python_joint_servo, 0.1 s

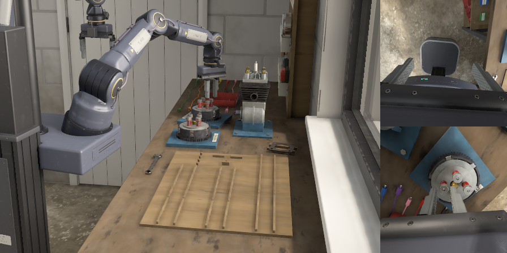R joints -1 65 -51 45 27 75 104, 629 -392 112, -1 0 -100, -73 68 0, 25. L joints -47 28 -6 93 -13 74 46, 377 -20 291, 0 0 -100, 0 -100 0, 110. Torso joints 531. Base. Camera -1390 -1011 668, 90 31 -31, 33 -94 0
right.servo_j([-0.021, 1.127, -0.897, 0.778, 0.478, 1.303, 1.818])
right.gripper.move(0.025)
left.servo_j([-0.812, 0.481, -0.099, 1.616, -0.225, 1.288, 0.808])
left.gripper.move(0.110)
torso.move(0.531)
base.move(0.000, 0.000, 0.000)

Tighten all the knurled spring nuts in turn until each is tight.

right.servo_j([-0.016, 1.135, -0.885, 0.794, 0.479, 1.275, 1.781])
